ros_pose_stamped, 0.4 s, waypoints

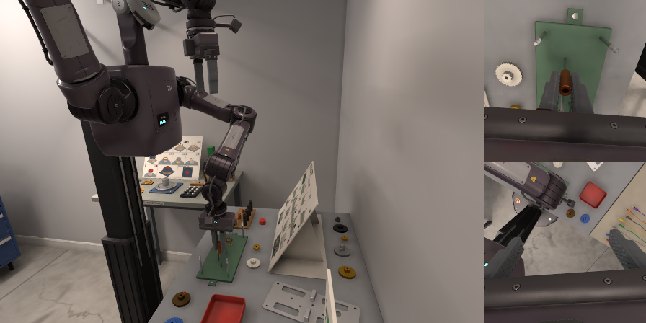R 334 -139 606, 0 1 -100, 59 -81 -1, 110. L 309 -86 94, -1 1 -100, -100 0 1, 13. Base. Camera 579 -795 622, -23 93 -30, 97 22 -5
right_pose: {position: {x: 0.3336, y: -0.1390, z: 0.6056}, orientation: {x: -0.950, y: -0.311, z: 0.001, w: 0.004}}
right_gripper: {position: 0.1100}
left_pose: {position: {x: 0.3095, y: -0.0859, z: 0.0940}, orientation: {x: -0.707, y: 0.707, z: 0.005, w: 0.000}}
left_gripper: {position: 0.0130}
base: {forward: 0.0000, left: 0.0000, turn_left: 0.000}

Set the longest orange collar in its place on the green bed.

right_pose: {position: {x: 0.3335, y: -0.1389, z: 0.6056}, orientation: {x: -0.950, y: -0.311, z: 0.001, w: 0.003}}
left_pose: {position: {x: 0.3089, y: -0.0855, z: 0.0853}, orientation: {x: -0.707, y: 0.707, z: 0.004, w: -0.001}}
left_gripper: {position: 0.0001}
